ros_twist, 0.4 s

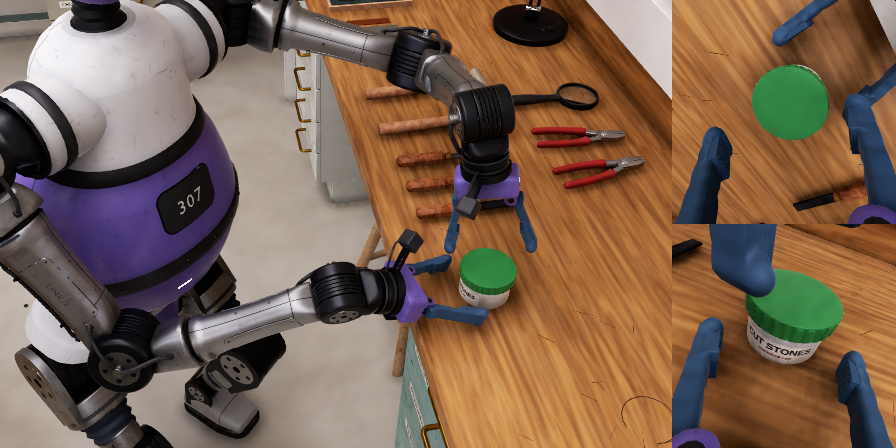R 590 127 23, 53 78 -33, 83 -56 0, 100. L 609 165 102, 23 -4 -97, -89 -42 -19, 100. Camera 876 -639 903, -40 60 -69, 82 57 1

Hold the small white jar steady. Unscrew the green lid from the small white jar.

right_twist: {linear: {x: 0.046, y: 0.070, z: -0.012}, angular: {x: 0.00, y: 0.00, z: 0.00}}
right_gripper: {position: 0.100}
left_twist: {linear: {x: 0.012, y: -0.003, z: -0.092}, angular: {x: 0.08, y: 0.51, z: 0.00}}
left_gripper: {position: 0.100}
